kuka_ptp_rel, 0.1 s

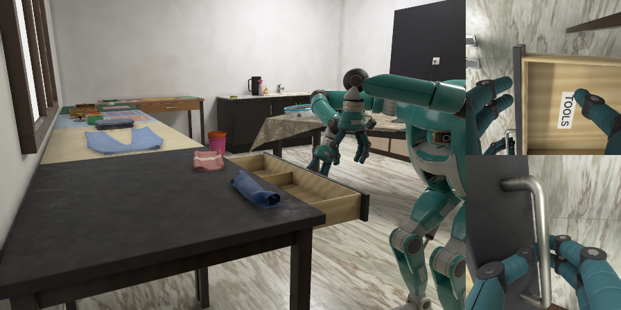R joints 109 70 -87 117 59 -69 -98, 565 -180 754, 44 -1 -90, -90 0 -44, 0, tips 0 -5 144, 12 2 145, -12 2 145. L joints 124 43 -69 58 -89 100 44, 655 109 918, 5 0 -100, 100 1 5, 71, tips 0 45 145, 12 -43 146, -12 -43 146. Torso joints 336. Base. Camera 1389 912 1188, -39 -89 -24, -91 40 -2

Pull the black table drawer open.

R: PTP_REL {A1 -0.27, A2 0.99, A3 0.19, A4 3.36, A5 0.36, A6 -1.28, A7 1.79}
L: GRIP(71.7)
